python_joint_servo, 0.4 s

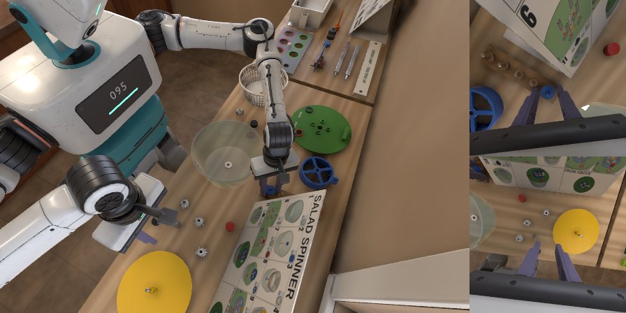R joints 108 51 -88 119 -72 99 -114, 370 -201 203, 0 0 -100, 5 -100 0, 36. L joints 92 25 -103 82 91 -70 13, 541 93 29, 10 -10 -99, -70 -71 0, 42. Torso joints 359. Base. Camera 594 -219 745, -26 44 -86, 87 49 -1
right.servo_j([1.888, 0.894, -1.527, 2.078, -1.253, 1.726, -1.982])
right.gripper.move(0.036)
left.servo_j([1.597, 0.434, -1.797, 1.436, 1.595, -1.225, 0.222])
left.gripper.move(0.042)
torso.move(0.359)
base.move(0.000, 0.000, 0.000)

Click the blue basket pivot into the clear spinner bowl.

right.servo_j([1.887, 0.894, -1.526, 2.078, -1.253, 1.727, -1.991])
left.gripper.move(0.020)
